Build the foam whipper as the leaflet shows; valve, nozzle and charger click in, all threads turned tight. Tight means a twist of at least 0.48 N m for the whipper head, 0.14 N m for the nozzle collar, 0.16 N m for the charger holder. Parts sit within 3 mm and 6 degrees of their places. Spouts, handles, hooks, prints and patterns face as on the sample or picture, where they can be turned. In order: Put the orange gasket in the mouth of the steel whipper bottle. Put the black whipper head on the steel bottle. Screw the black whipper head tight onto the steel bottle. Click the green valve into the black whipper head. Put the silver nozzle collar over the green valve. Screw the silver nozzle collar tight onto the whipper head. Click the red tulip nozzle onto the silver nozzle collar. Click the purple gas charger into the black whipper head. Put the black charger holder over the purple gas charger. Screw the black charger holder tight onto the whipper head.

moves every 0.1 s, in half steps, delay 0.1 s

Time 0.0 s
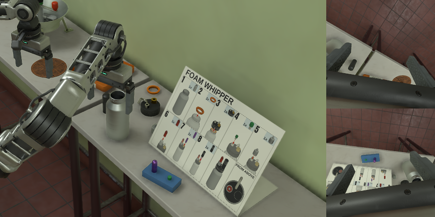C538 R477726540500600500412500547110e449690477 L413746606500600500412500548110e342703614

hold
B502500497
B507500488
B514500476
B521499465
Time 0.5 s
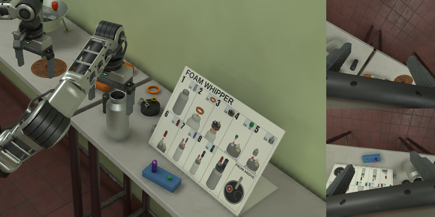C538 R478726539500600500413500550110e449690476 L415746606500600500413500550110e344703615

R503502499 B527499455
L503500499 B532498446
L503500499 B537498438
B540498431
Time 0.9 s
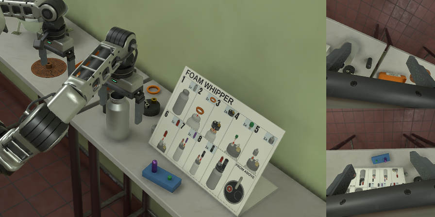C538 R486726531500600500421500562110e448690473 L434746607500600500421500562110e362703625

B543497427
B544497425
R500500498 B545497424
B544497425
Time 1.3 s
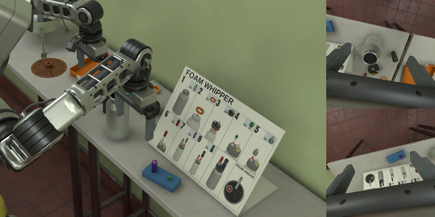C538 R496726517500600500437500578110e446690470 L462746603500600500437500578110e396703637

B542497428
L500500498 B539497433
B536498439
B531498447
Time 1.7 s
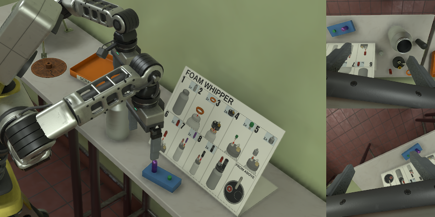C538 R502726501500600500456500590110e442690466 L487746593500600500456500590110e431703640

B525499456
L498500500 B519499467
R498498500 B513500478
R500498502 L498500502 B506500489
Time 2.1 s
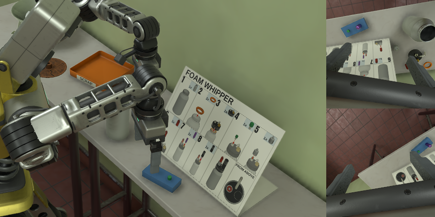C538 R503726492500600500468500595110e440690464 L501746584500600500468500595110e455703638

R501500504
hold
hold
hold
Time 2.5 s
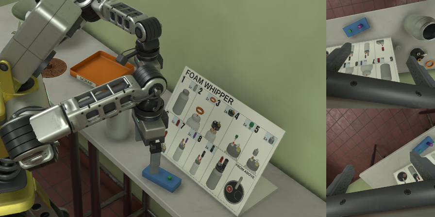C538 R503726492500600500468500595110e440690465 L501746584500600500468500595110e455703638

L500500502
hold
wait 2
E504501
E523504
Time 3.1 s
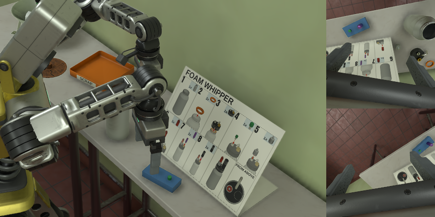C538 R503726492500600500468500595110e440690465 L501746584500600500468500595110e455703638

E554509
E588515
E612519
E620520
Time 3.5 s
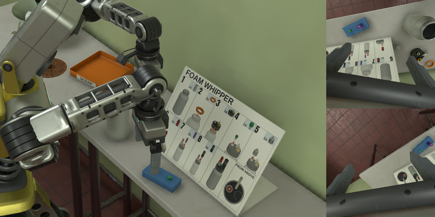C538 R503726492500600500468500595110e440690465 L501746584500600500468500595110e455703638

E611518
E585514
hold
hold
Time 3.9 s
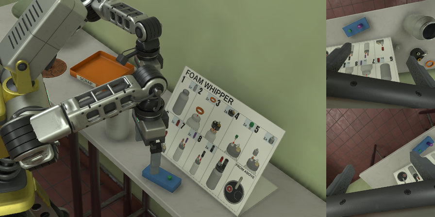C538 R503726492500600500468500595110e440690465 L501746584500600500468500595110e455703638

hold
hold
hold
hold
hold
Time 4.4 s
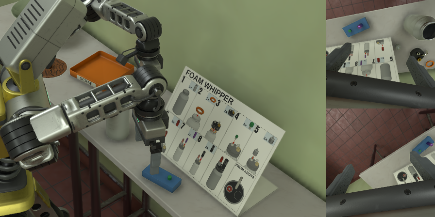C538 R503726492500600500468500595110e440690465 L501746584500600500468500595110e455703638

R485518498499508506500e501512487 L500510516500490500460
R470538496497516512500e501522475 L500522535500480500460
R459554494497522517500e494522478 L503532550500472500460
R453562493495528520500 L502536559500466500460
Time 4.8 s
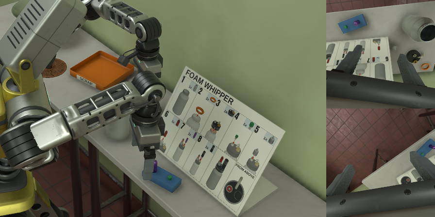C538 R498733491492600499478500598110e439694461 L501751591500600500456500590065e454704644

R449566493496530523500 L503538562500464500460
R447566494497528524500 L503538562500464500473
R449566495499528525500 L502540564500464500500
R449564495502528524500 L502538564500464500500
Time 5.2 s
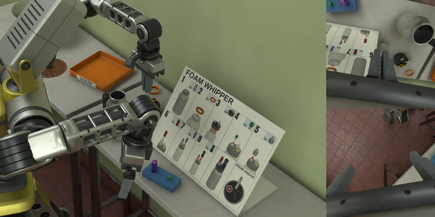C538 R488746490476597499498500600110e437696459 L502758603500600500436500576004e451707652

R449564495502528524500 L503538562500464500500e480508537
R449566495502530524500 L501538561500464500500
R448566497505530524500e485508494 L501538561500464500500
R450564498506528522500e486508496 L502540564500464500500
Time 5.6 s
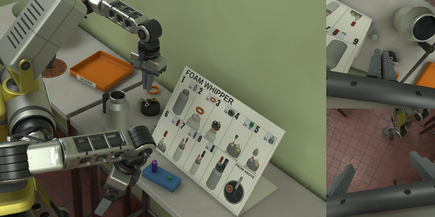C538 R476761489459591509521500598110e434699456 L502767617500600500417500556004e447709662

R450562498506528522500e488516488 L503540562500464500500
R452562499508528521500e488532477 L503538562502464501500
R452564499510528522500e489528479 L503538562502464501500
R452564499511528521500 L503538562500462500500
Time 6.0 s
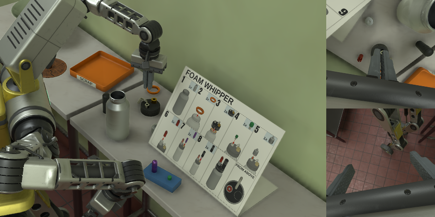C538 R465775489448582524541499591110e431703453 L503775631500600500405500530004e443713669

R455562501511528521500 L503540562500462500500
R459558506512528519500 L500540563500464500500
R472546528510526518500 L501538561501464498500
R489528554510524515500 L503538562501464498500e485514517
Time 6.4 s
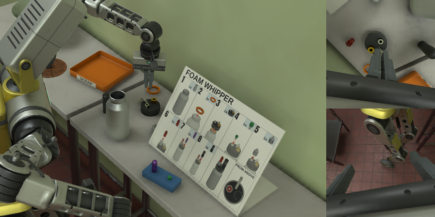C538 R456788490443570543560499580110e431706451 L503784644500600500400500502004e439718675

R508512581511522513500 L502540564500464500500e489514514
R520500600512520512500 L503538562500464500500
R524494608513520510500 L503538562500464500500
R525494610513520510500 L502538564500464500500
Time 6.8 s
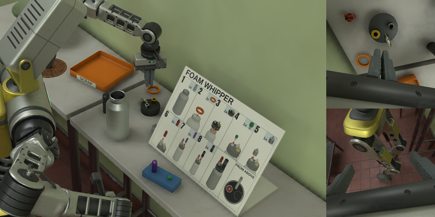C538 R458791509445560558573500569110e438713447 L503793658500600500403500474004e436722678

R527494611511520509500 L503538562500464500500
R529492612513520510500 L503540562500464500500
R529492612514520508500 L503540562502464501500e496534511
R528494610514520508500 L502538559502466501500e497534510
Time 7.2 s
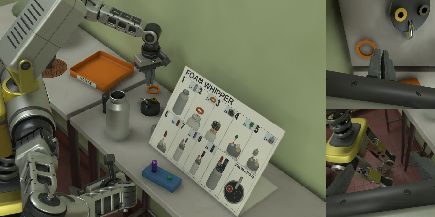C538 R463789534450550571582501557110e449727444 L504802672500600500414500449004e435727681

R530494611515520506500 L500532551501470498500e499520506
R530494611515520506500 L502524540501476498500
R530492611515520506500 L501512522500488500500
R531492612514522504500 L501504505
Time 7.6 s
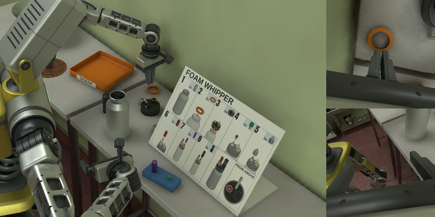C538 R469788558458539582589501545110e462752446 L504808683500600500427500432004e435733683

R532492610514522504500 L500500500
R532492610516522505500
R532494610516520505500
R532494607515520502500
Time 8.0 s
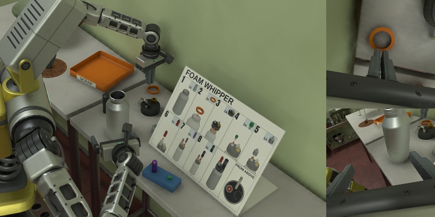C538 R475786582470528591595501531110e474774460 L504808683500600500427500432004e435733683

R526494593513518501500
R521496571509514501500
R512498538504508500500
hold
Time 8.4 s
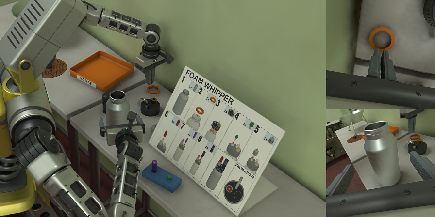C538 R480785600480519596598500521110e483784475 L504808683500600500427500432004e435733683

R504500500
hold
R501502503 L503502499
R498504515500502500500 L510506492500498500500
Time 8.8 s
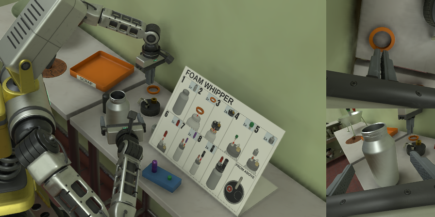C538 R480785601481519596598500520110e483785477 L504808683500600500427500432004e435733683

R495506527 L516512484
R491508539 L517518482
R490510545 L515522486
R491510546 L509522493
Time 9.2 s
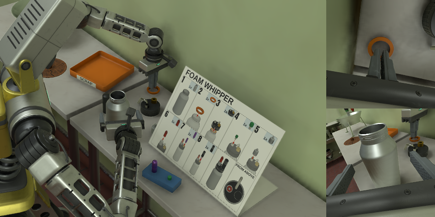C538 R479787608481519596598500519110e485787482 L507811680500600500427500431004e438735681

R493508543 L503518499500500500515
R493508535 L500510500
R494506526 L500504500
R496504514 L500504500
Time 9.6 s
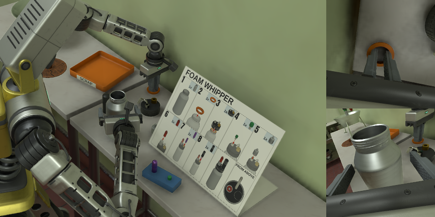C538 R477788616481519596598500519110e486791492 L508814679500600500427500431014e440736680

R500502504
hold
R502500501500500500460
hold
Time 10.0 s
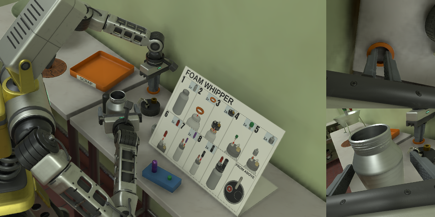C538 R477789618481519596598500519110e486793494 L508814679500600500427500431014e440737680

hold
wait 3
R501500498500500500490 L500502500
L500490500
L498474499
